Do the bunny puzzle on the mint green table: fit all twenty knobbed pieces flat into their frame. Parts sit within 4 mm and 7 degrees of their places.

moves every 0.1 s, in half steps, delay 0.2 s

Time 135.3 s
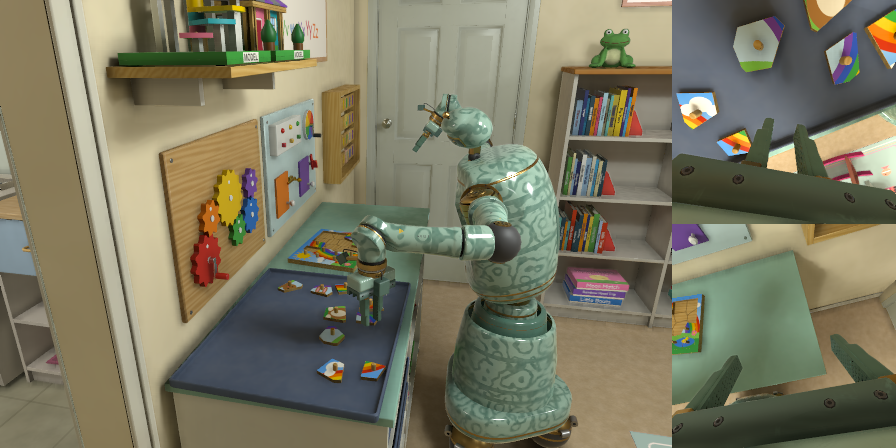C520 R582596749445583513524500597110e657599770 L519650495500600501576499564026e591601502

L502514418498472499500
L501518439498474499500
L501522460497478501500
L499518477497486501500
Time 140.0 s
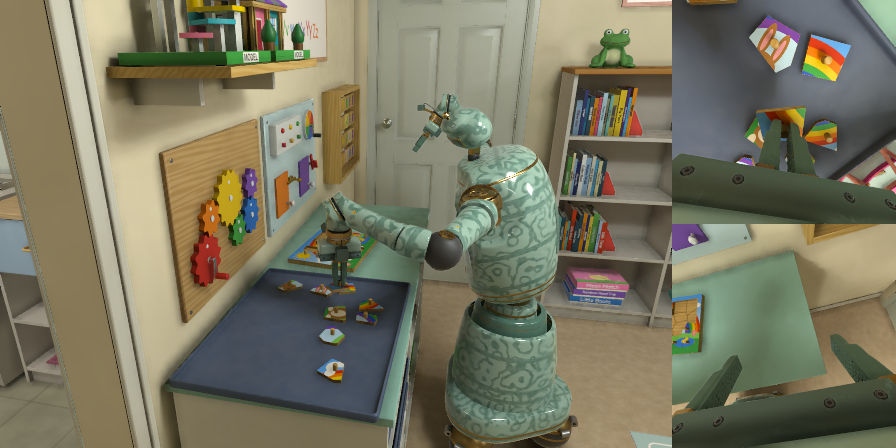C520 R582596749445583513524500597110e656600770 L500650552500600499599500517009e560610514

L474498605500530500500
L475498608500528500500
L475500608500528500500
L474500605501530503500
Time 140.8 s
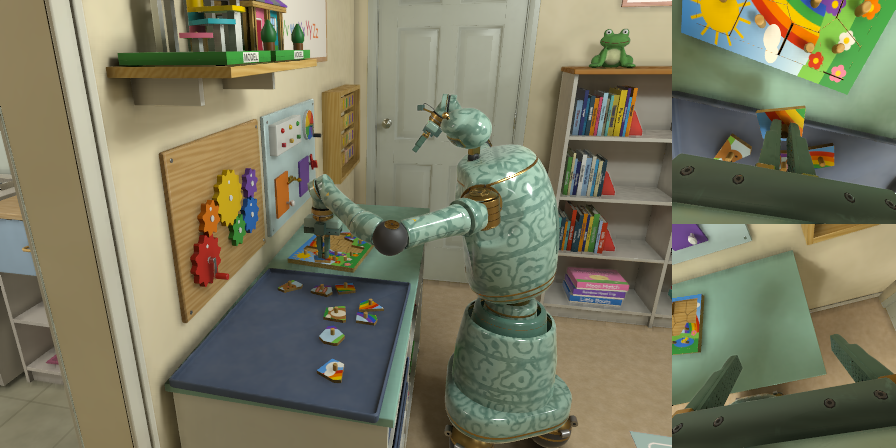C520 R582596749445583514524500597110e656600770 L488650603500600500595500470009e531613550

L476500606501530503500
L474504603501530503500
L474510597501528503500
L479518582500528500500
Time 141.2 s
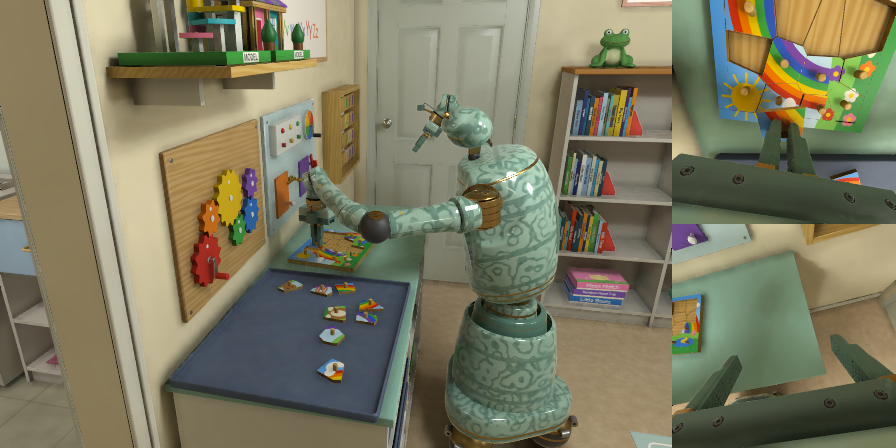C520 R582596749445583514524500597110e657599770 L483650624500600500587499451009e526614568

L486526561500528500500
L491530533501518503500
L495528509501508503500
L499516497
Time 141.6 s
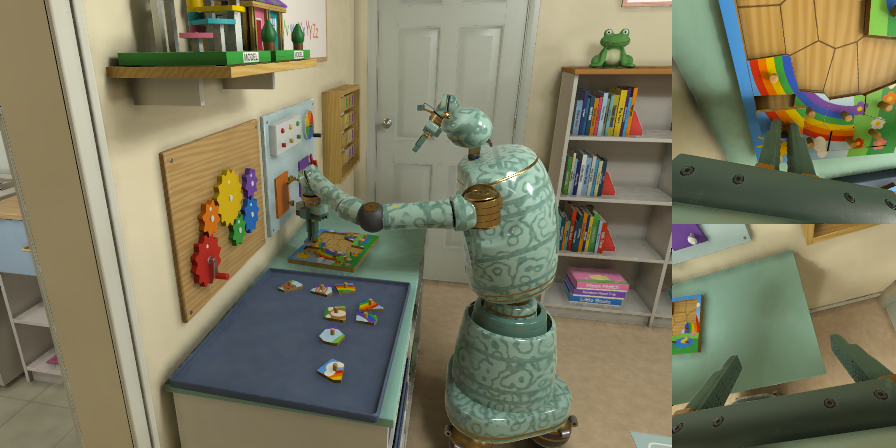C520 R582596749445583514524500597110e657599770 L479654642501600499575499433009e527615590

hold
hold
hold
hold
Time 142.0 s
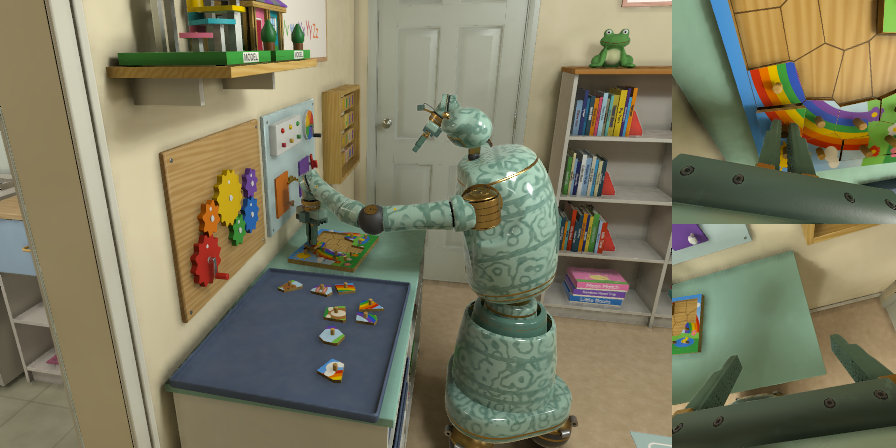C520 R582596749445583513524500597110e657599770 L478658644500600500572500431009e527618591

hold
L498500499
L496504499
L498506499
L500508500
L500508500
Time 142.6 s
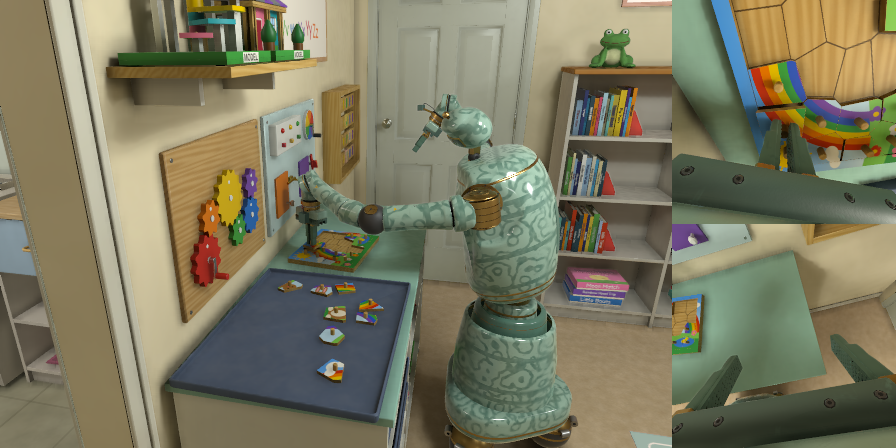C520 R582596749445583513524500597110e657599770 L478659643500600500572500431009e527618592

L500510500
L502510501
L502508501
L501508498
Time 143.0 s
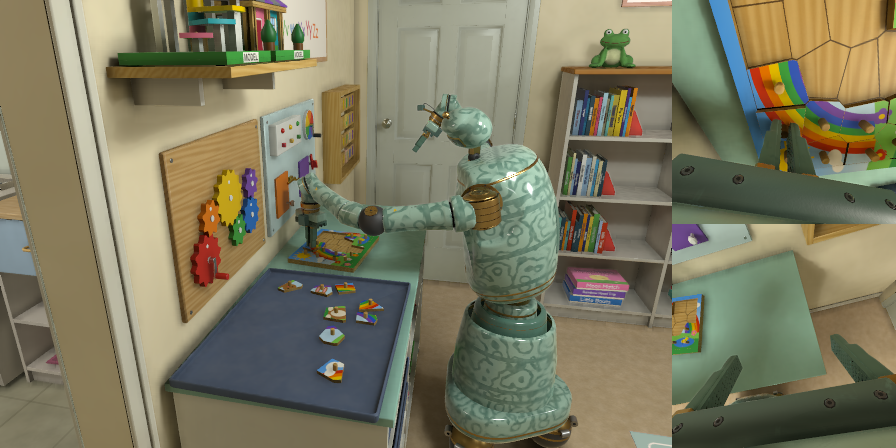C520 R582596749445583513524500597110e657599770 L478661643500600500572500431009e527619592

L501506498
hold
hold
L500500500500500500517
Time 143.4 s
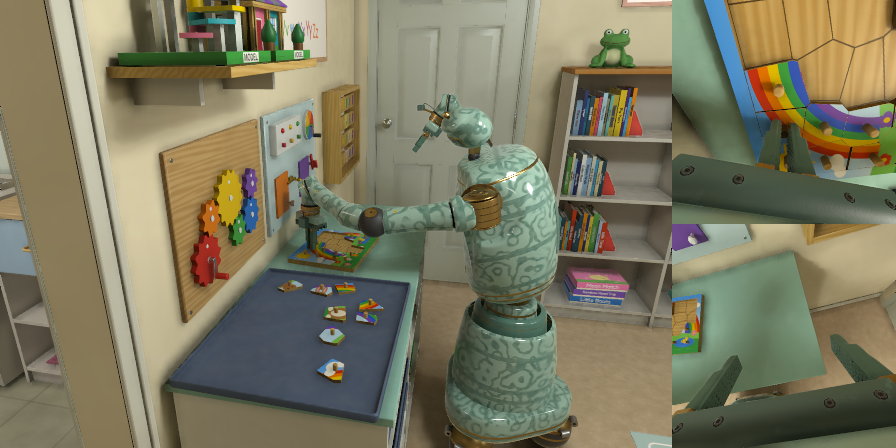C520 R582596749445583513524500597110e657599770 L478663644500600500572500431009e528620592

hold
hold
hold
L503490499
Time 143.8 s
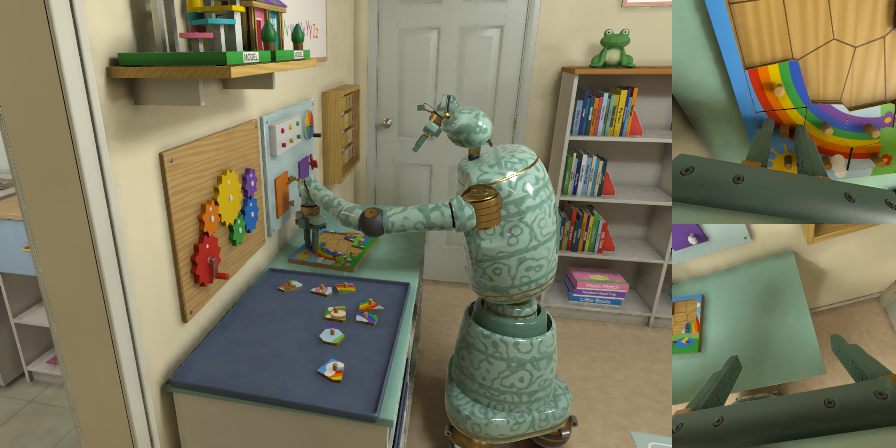C520 R582596749445583513524500597110e657599770 L478663643500600500572500431026e528620592

L503474499
L503458484500498500500
L509448459
L514452431500498500500
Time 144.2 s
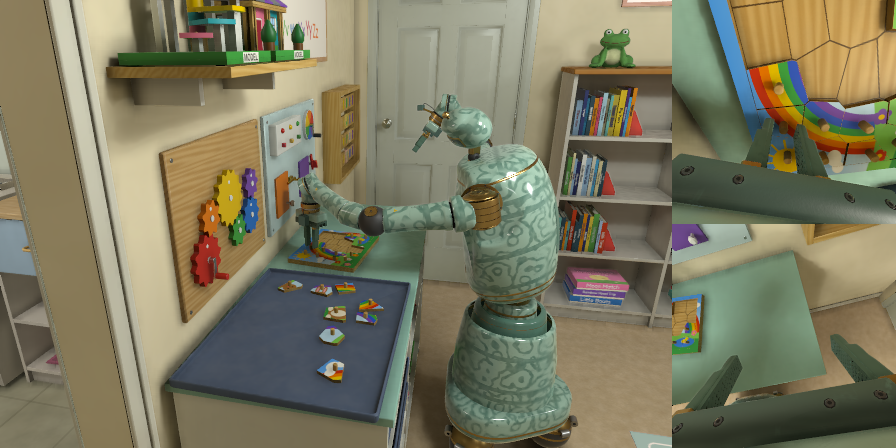C520 R582596749445583513524500597110e657599770 L478660643500600500572500431026e527619592

L519466410500496500500
L523482400
L522492396501498498500
L522498396499498497500
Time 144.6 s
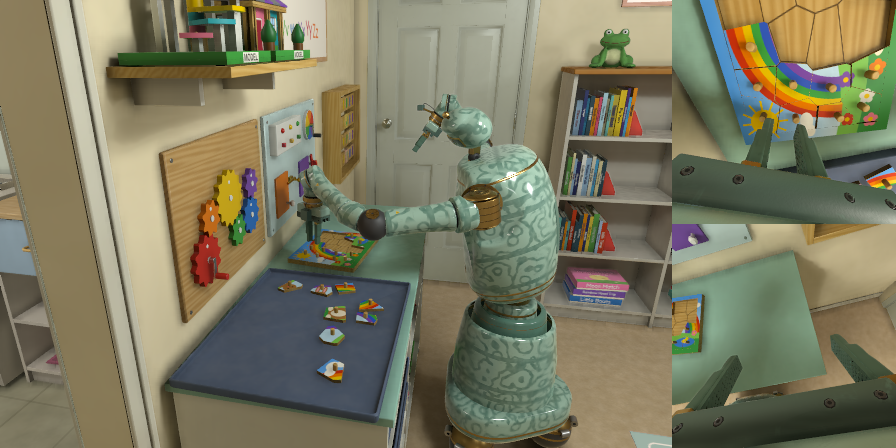C520 R582596749445583513524500597110e657599770 L481651627499600500574501433026e526616576

L522500396499498497500
L522500396499498497500
L522500396501496498500e536506417
L522500396e541508421
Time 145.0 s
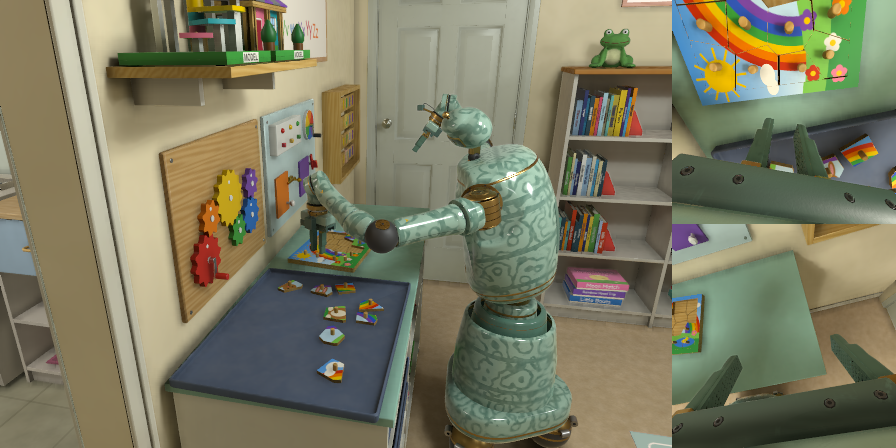C520 R582596749445583513524500597110e657599770 L486650602499600500575500434026e532617549

L522500396
L522500396499498497500
L524500396499496497500
L522500396
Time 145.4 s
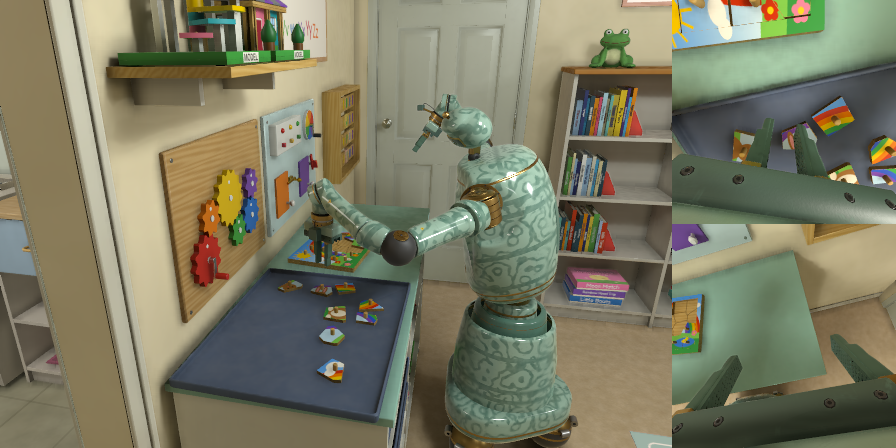C520 R582596749445583513524500597110e657599770 L490650579500600500576501435026e542617532

L521498398500498500500
L521500398
L521502399498498499500
L520508408498496499500
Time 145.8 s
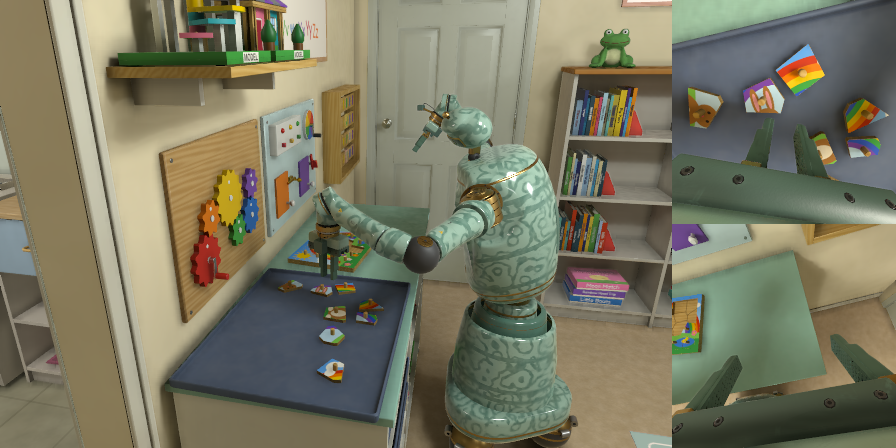C520 R582596749445583513524500597110e657599770 L494650556500600501577501437026e554616519

L518512422
L511516441500498500500
L507522460
L506518477498498499500
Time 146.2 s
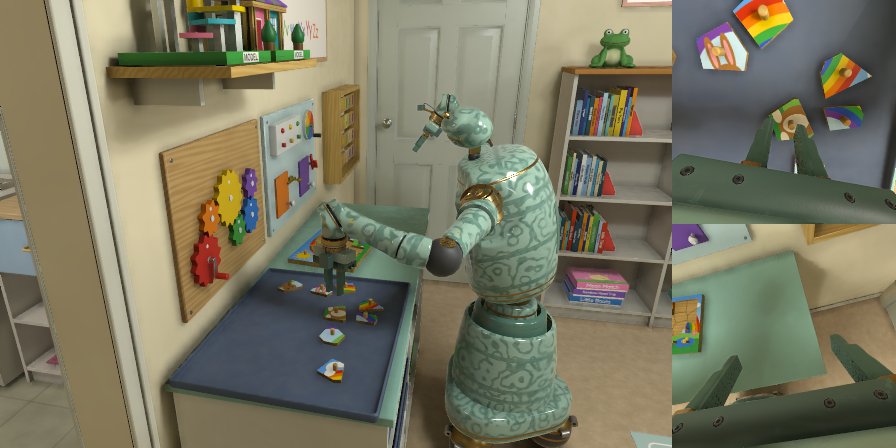C520 R582596749445583513524500597110e657599770 L498653540500600500579500438026e562614512

L503508491
hold
hold
L499514504
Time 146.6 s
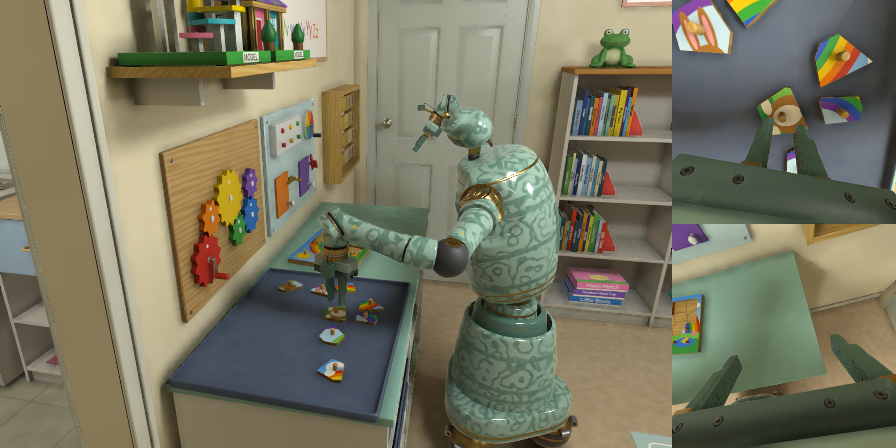C520 R582596749445583513524500597110e657599770 L498656535500600500579500439026e566614510

L497530508
L498534506
L500526500
L503516499
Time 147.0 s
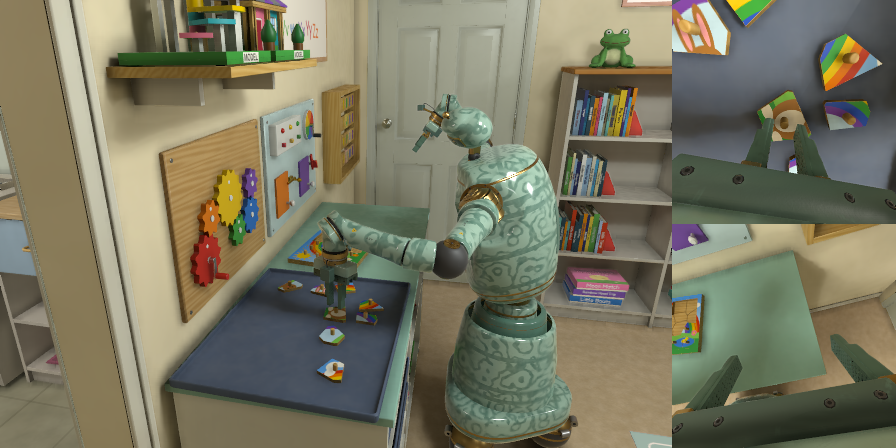C520 R582596749445583513524500597110e657599770 L498660536500600500579500439026e565615511

L502508501
hold
L500500500
L500500500500500500474
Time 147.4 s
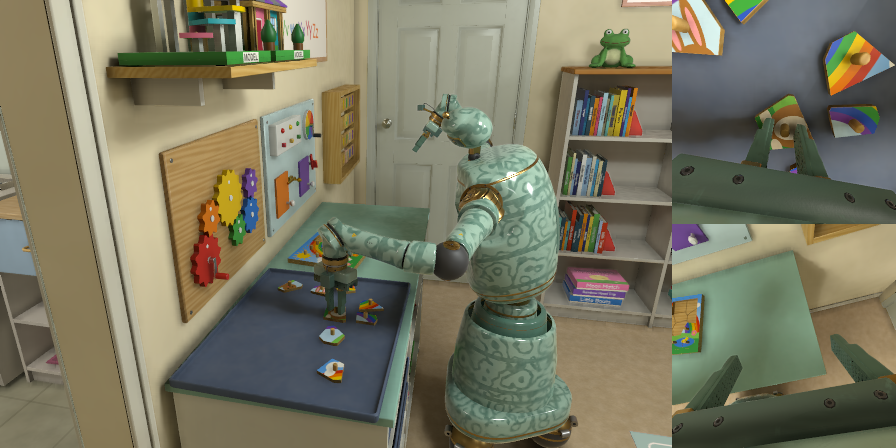C520 R582596749445583513524500597110e657599770 L498664536500600500579500439026e566616511

hold
hold
hold
hold
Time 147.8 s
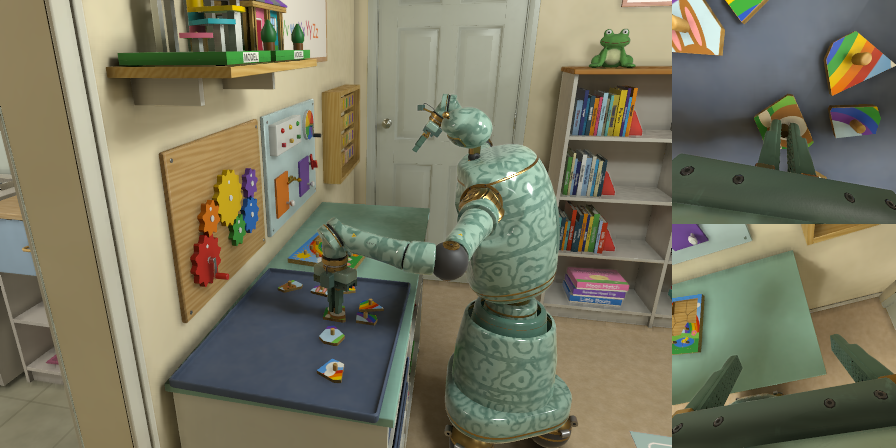C520 R582596749445583513524500597110e657599770 L498664536500600500579500439009e566616511

hold
L503484499500496500500
L502470501500492500500
L502466507500480500500
L503468516500468500500
L504468527499464502500
